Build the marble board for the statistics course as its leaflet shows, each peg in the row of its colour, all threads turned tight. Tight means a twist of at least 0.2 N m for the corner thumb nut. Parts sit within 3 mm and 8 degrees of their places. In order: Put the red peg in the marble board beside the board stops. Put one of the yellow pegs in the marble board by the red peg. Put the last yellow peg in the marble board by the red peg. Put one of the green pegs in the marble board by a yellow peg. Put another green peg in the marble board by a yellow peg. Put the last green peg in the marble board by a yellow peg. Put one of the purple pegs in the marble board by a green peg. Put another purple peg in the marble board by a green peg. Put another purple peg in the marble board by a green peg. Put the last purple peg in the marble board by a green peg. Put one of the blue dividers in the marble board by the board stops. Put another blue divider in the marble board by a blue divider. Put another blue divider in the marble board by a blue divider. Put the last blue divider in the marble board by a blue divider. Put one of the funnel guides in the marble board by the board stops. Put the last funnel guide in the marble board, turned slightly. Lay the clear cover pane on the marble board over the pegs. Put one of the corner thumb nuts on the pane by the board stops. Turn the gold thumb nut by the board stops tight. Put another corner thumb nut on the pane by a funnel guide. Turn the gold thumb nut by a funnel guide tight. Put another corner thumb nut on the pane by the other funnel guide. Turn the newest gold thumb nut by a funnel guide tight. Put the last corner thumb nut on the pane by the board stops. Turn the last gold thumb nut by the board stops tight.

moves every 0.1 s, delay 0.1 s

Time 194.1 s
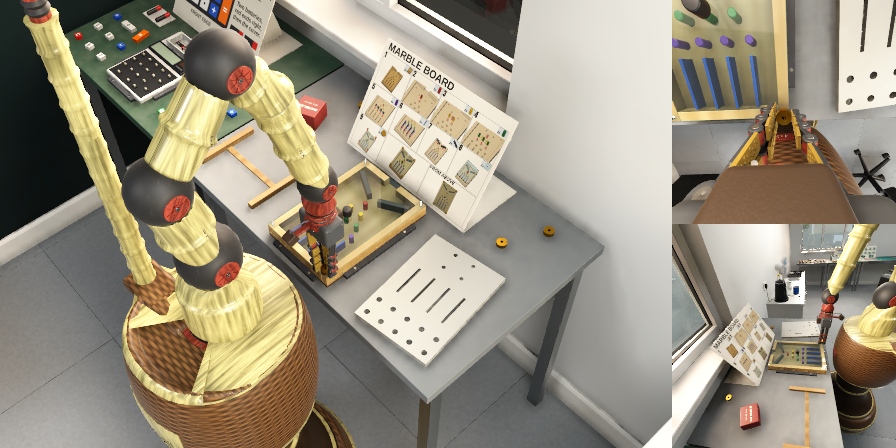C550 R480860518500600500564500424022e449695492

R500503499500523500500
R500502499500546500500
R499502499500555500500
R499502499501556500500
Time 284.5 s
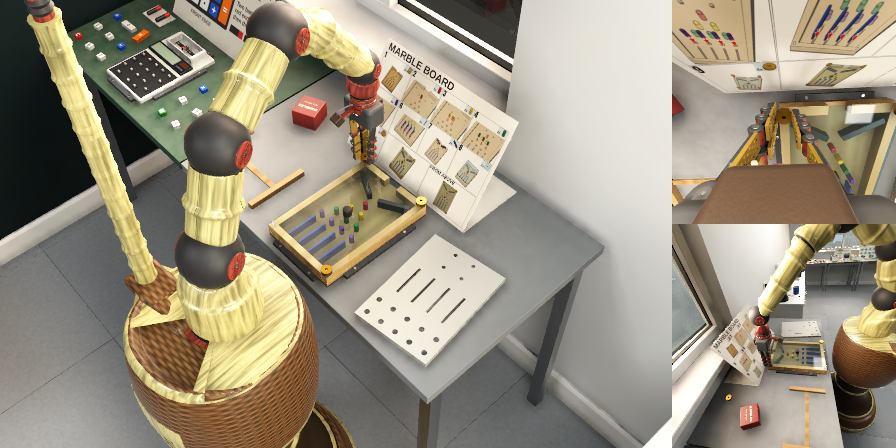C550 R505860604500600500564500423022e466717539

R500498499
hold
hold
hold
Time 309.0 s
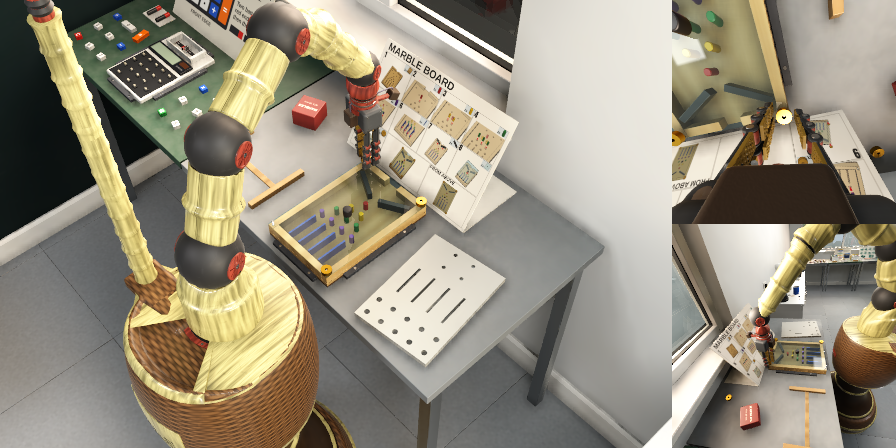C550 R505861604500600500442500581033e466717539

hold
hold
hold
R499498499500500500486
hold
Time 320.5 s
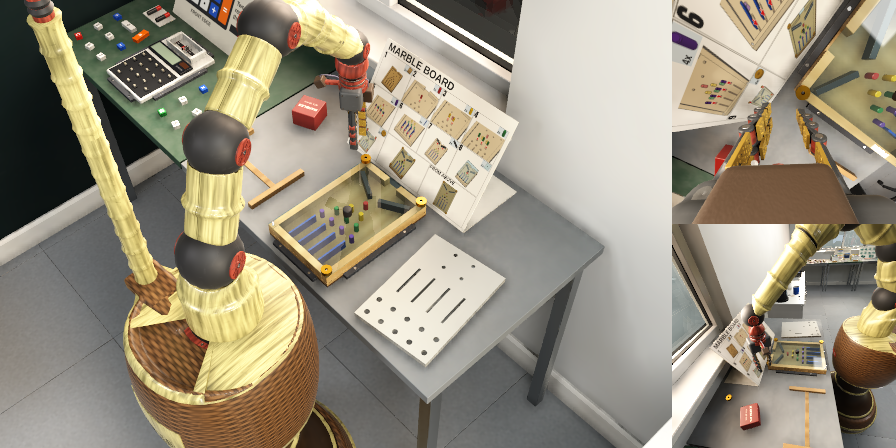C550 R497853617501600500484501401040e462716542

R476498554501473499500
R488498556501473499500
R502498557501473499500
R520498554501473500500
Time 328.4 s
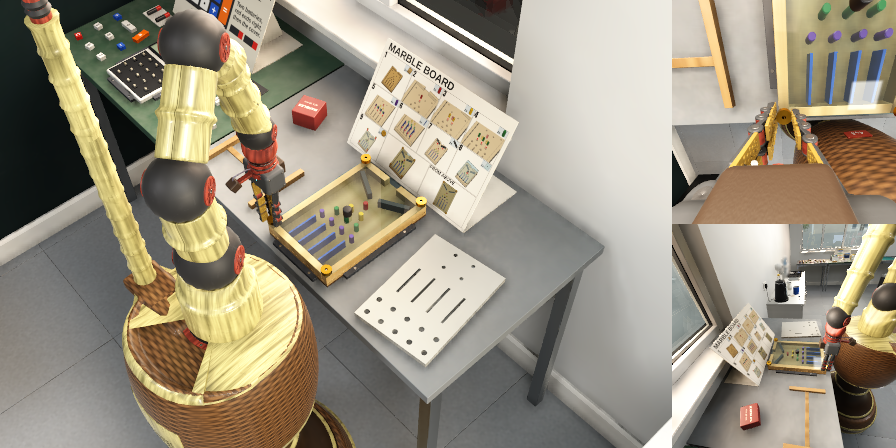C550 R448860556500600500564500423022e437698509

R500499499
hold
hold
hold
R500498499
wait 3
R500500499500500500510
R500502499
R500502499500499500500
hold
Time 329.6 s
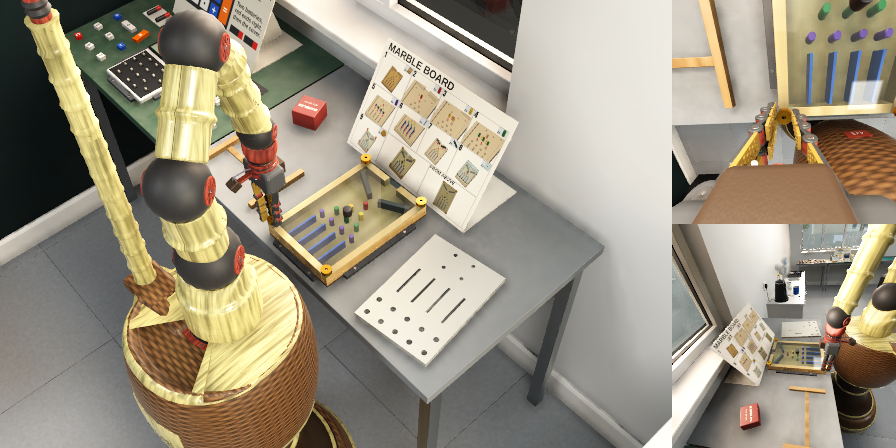C550 R448860556500600500564500423022e437698509

R500502499500499500500
R500500498500495500500
R500497498500474500500
R500497498500453500500
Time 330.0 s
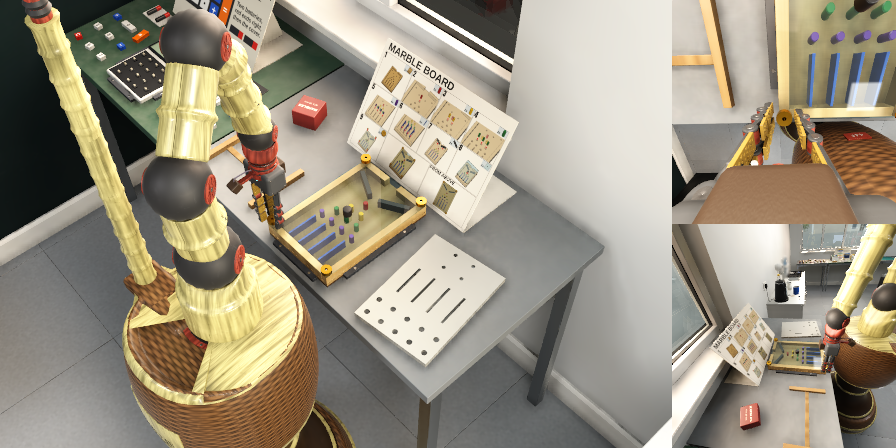C550 R448861556500600500567500426033e437698510

R500497499500444500500
R500497499500442500500
R500497499500441499500
R500498498501441499500
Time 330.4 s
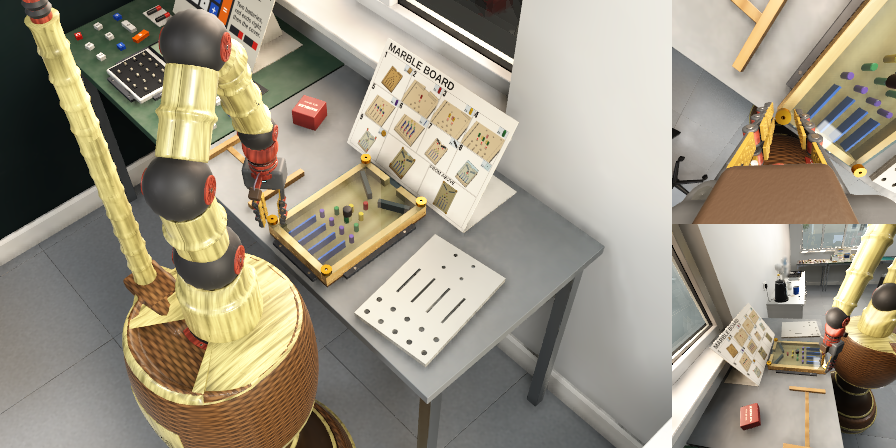C550 R448860556500600500600500495033e437698509

R499498498500442500500
R500498498500442500500
R500499499500442500500
R500499499500442499500
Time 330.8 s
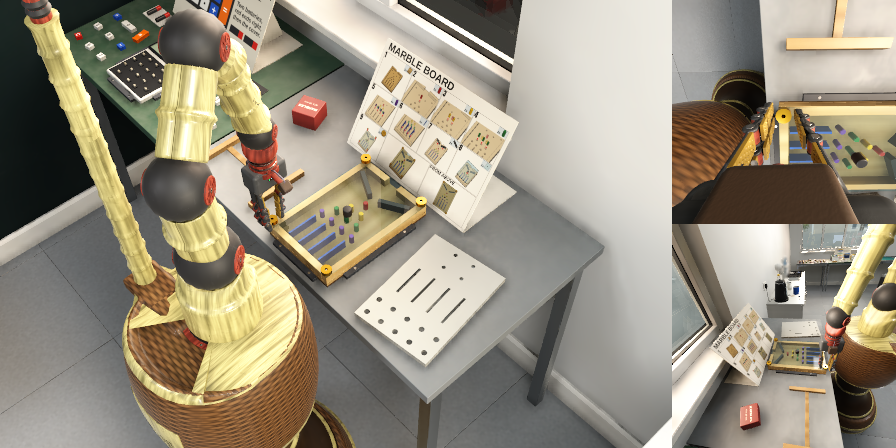C550 R448860556500600500567500575033e437698509

R500498499500441499500
R500498499500441500500
R500499499500442500500
R500499499501442500500
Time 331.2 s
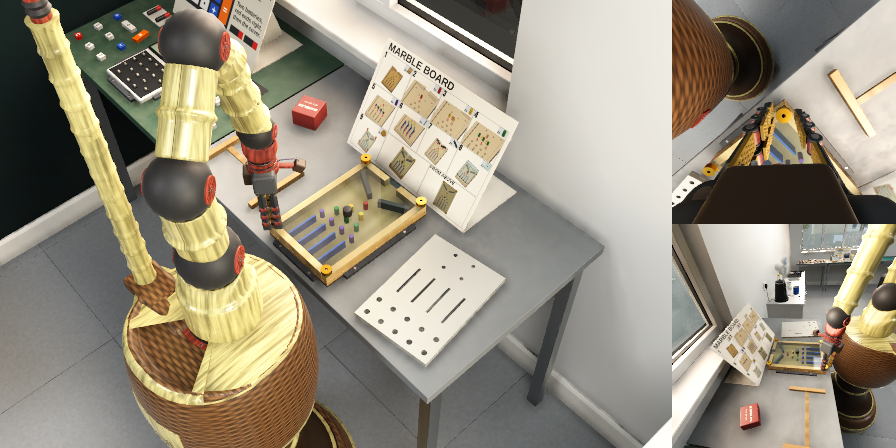C550 R448860556500600500473500596033e437698509

R500498499501442500500
R500498498500446499500
R500499499500466499500
R500499499500488500500
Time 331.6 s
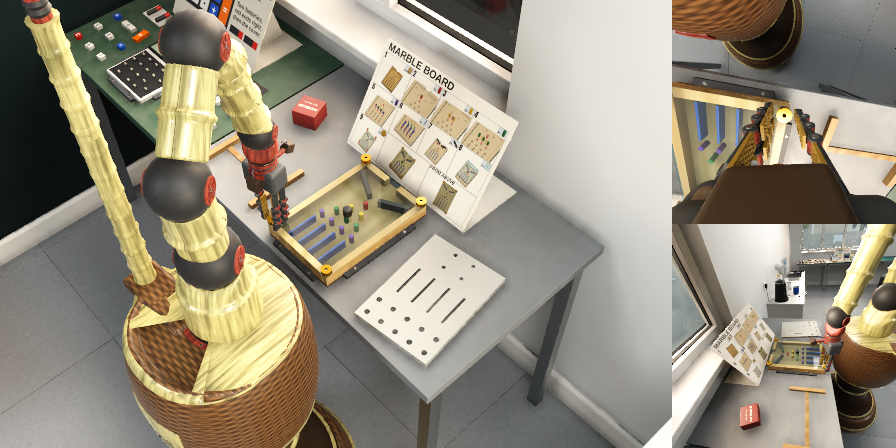C550 R448860556500600500412500547033e437698509

hold
hold
R499498499500501500486
hold
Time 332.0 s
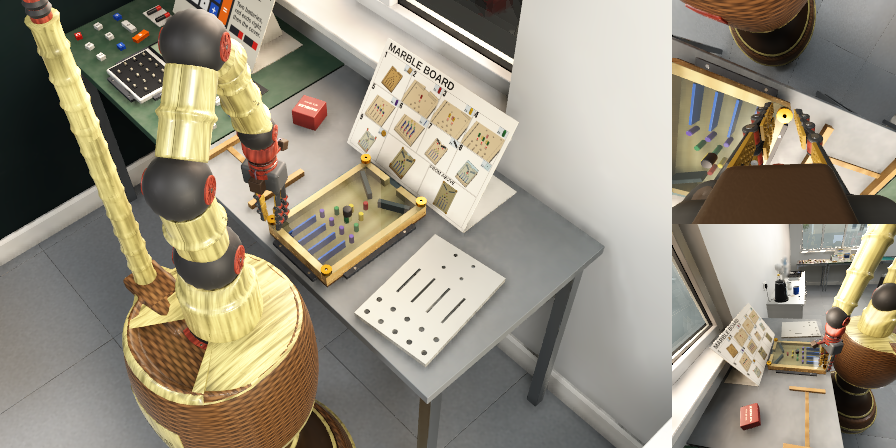C550 R448860556500600500410500543033e437698509

hold
hold
R501499498500501500500
R501499498500506500500
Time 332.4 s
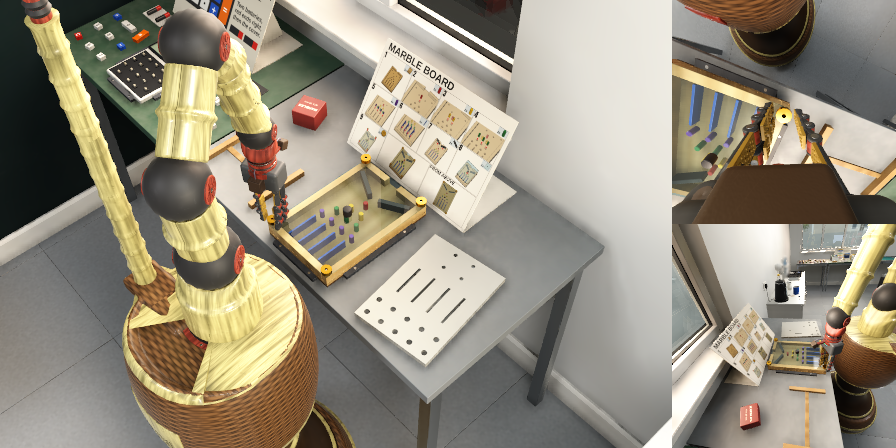C550 R448860556500600500410500543030e437698509

R500499498500526500500
R501499498501547500500
R501499498500557500492
R501499499500559500500
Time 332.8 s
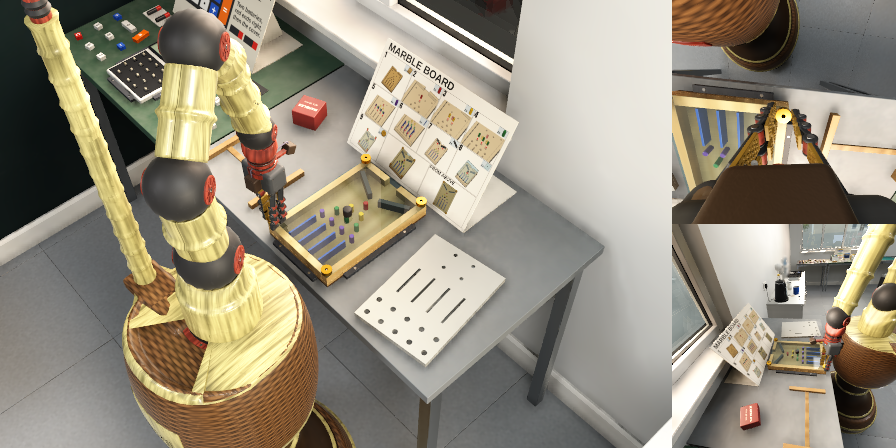C550 R448860556500600500432500574023e437698509

R500499498500560500500
R500499499500560500504
R500499499500559501500
R500499499501559501500
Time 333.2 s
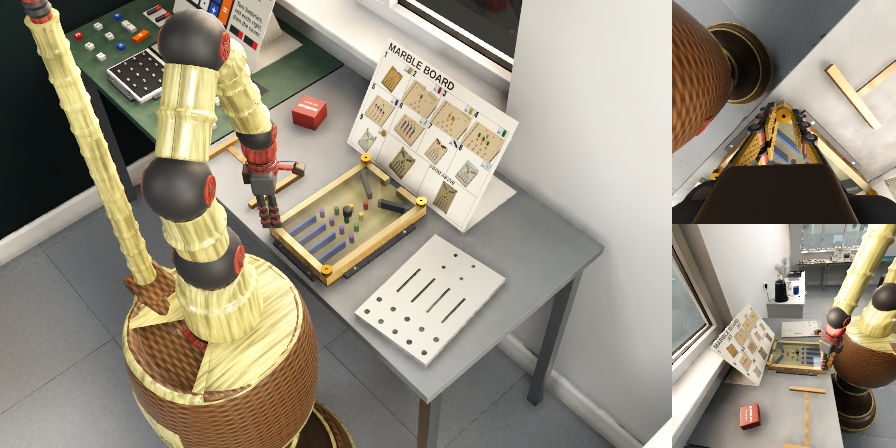C550 R448860556501600500516500599023e437698509

R500499499500559500500
R500499499500559500500
R500499499501559501500
R500499500501559501500
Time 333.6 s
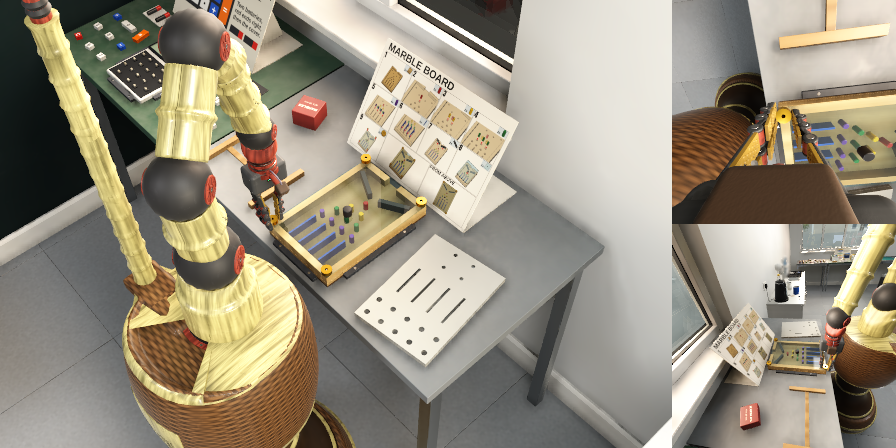C550 R448860556501600500587500550023e437698509

R500499500500559500500
R500499500500559500500
R500499500501559501500
R500499500501559500500
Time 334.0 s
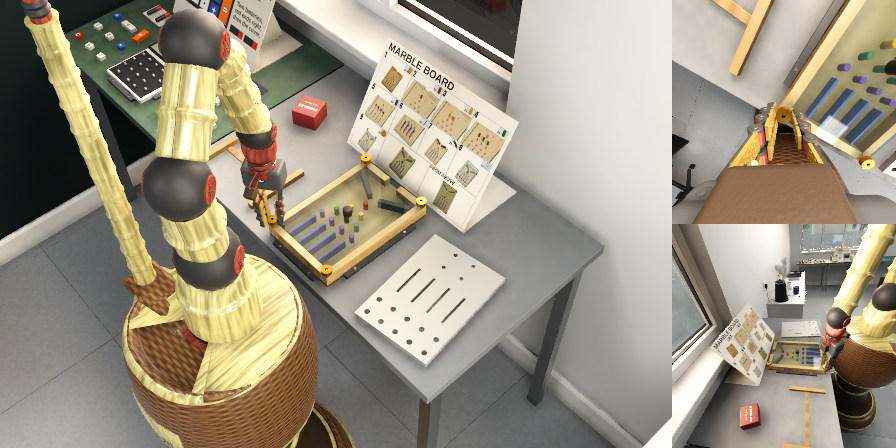C550 R448860556500600499588499453023e437698510

R500499500501559500500
R501499500501559500500
R501499500501559500500
R501499500501559500500
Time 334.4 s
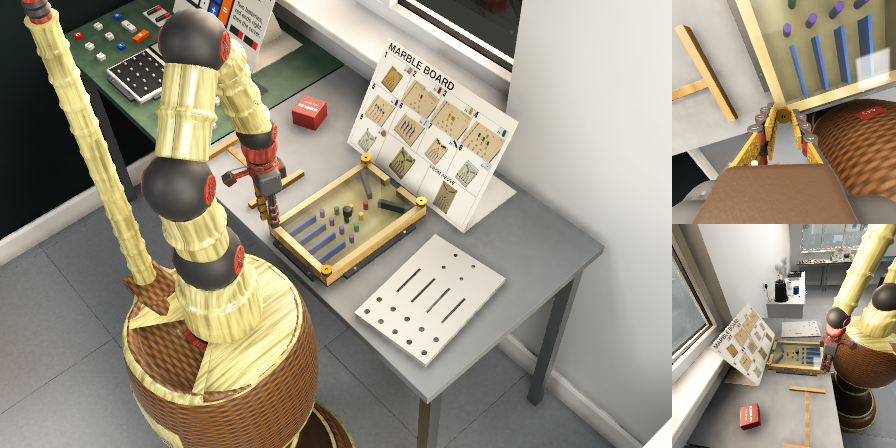C550 R448860556500600499529499404023e437698510

R501499500501559500500
R501499500501560500500
R501499500501560500500
R501499500501559500500
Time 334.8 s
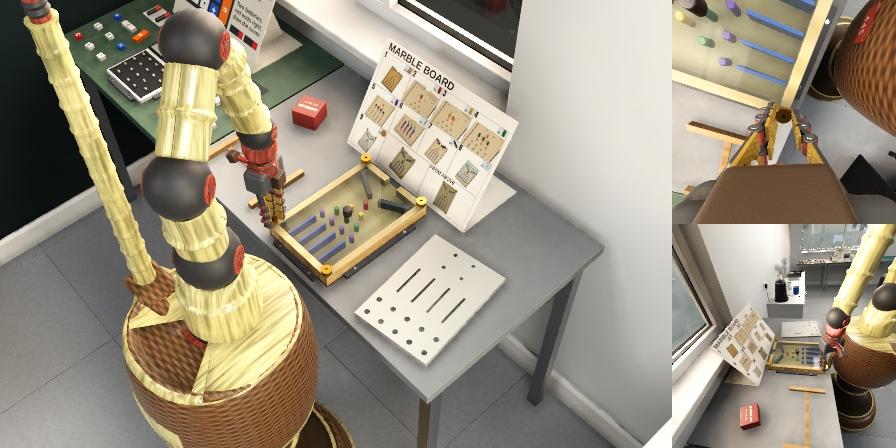C550 R448860556500600500434500425023e437698510

R501499499500559500500
R501499499500555500500
R501499499500534499500
hold
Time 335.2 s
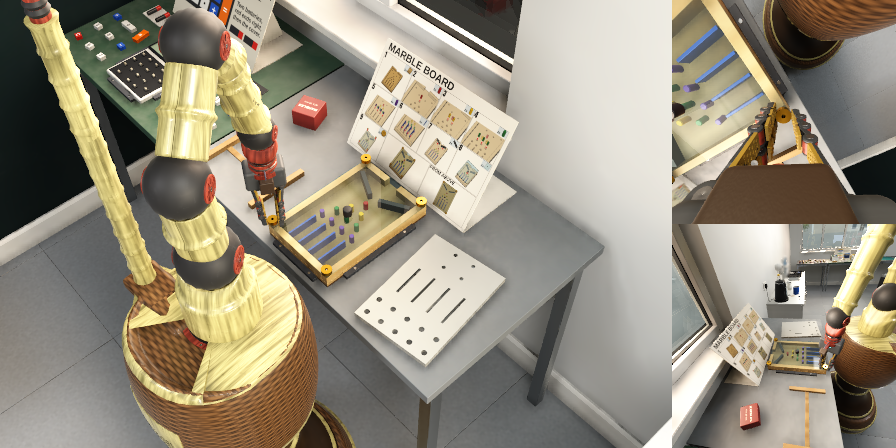C550 R448860556500600500400500497023e437698510

hold
R501499499501500500500
hold
hold
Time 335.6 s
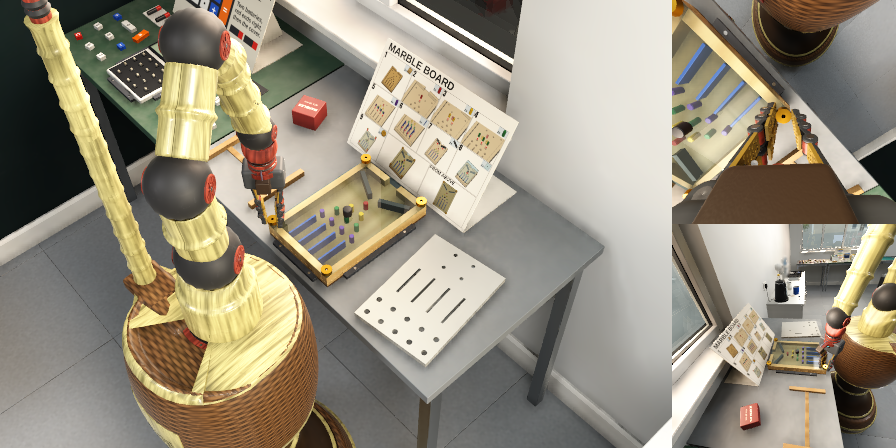C550 R448860556500600500400500501023e437698510

R500499499500500500500
hold
hold
hold
R500498499500500500500
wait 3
R500499499500500500510
R501499499500499500500
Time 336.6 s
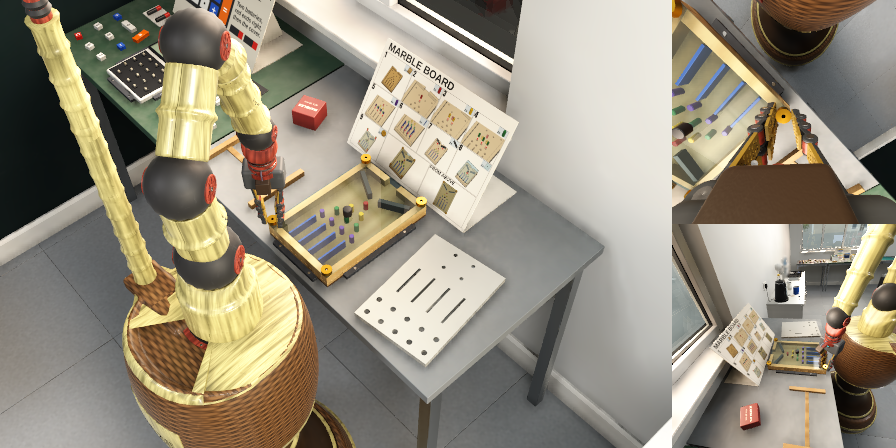C550 R448860556500600500400500502023e437698510

hold
R501499499500499500500
hold
R501499499500499499500
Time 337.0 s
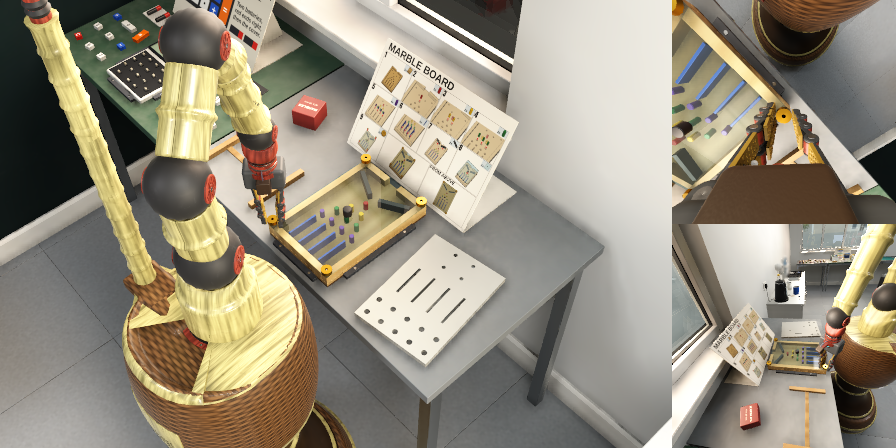C550 R448860556500600500400500501028e437698510

R500498498500494499500
R499498498500474500500
R500498499500453500500
R500499499500443500500
